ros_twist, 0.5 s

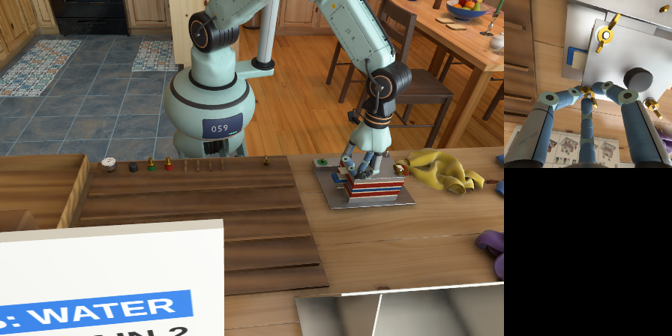R 513 220 115, 0 0 -100, 54 84 0, 14, tips 0 -14 147, 18 6 147, -11 4 144. Base. Camera 1040 -330 681, -70 32 -63, 38 92 5

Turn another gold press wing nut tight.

twist: {linear: {x: -0.008, y: -0.004, z: 0.059}, angular: {x: 0.01, y: 0.00, z: 0.35}}
gripper: {position: 0.037}
thumb: {thumb_x: 0.000, thumb_y: -0.022, thumb_z: 0.000}
index: {index_x: 0.003, index_y: 0.012, index_z: 0.000}
middle: {middle_x: -0.034, middle_y: 0.022, middle_z: 0.006}
cmd_vel: {linear: {x: 0.000, y: 0.000}, angular: {z: 0.002}}
